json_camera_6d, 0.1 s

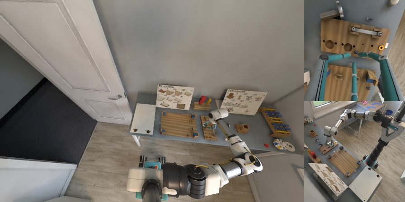R 590 267 1095, 1 57 82, -45 74 -50, 30, tips 0 -21 199, 19 11 199, -19 11 200. Base. Camera 1984, -1 -57 -82
{"arm": {"position": [0.590, 0.267, 1.095], "rotation": [0.892, 0.366, -0.264, -0.452, 0.737, -0.502], "gripper": 0.030, "thumb": [0.000, -0.021, 0.199], "index": [0.019, 0.011, 0.199], "middle": [-0.019, 0.011, 0.200]}, "base": [0.000, 0.000, 0.000]}

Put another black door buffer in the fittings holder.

{"arm": {"position": [0.587, 0.269, 1.094], "rotation": [0.886, 0.376, -0.271, -0.463, 0.732, -0.499], "gripper": 0.030, "thumb": [0.000, -0.021, 0.199], "index": [0.019, 0.011, 0.199], "middle": [-0.018, 0.010, 0.199]}, "base": [0.000, 0.000, 0.000]}
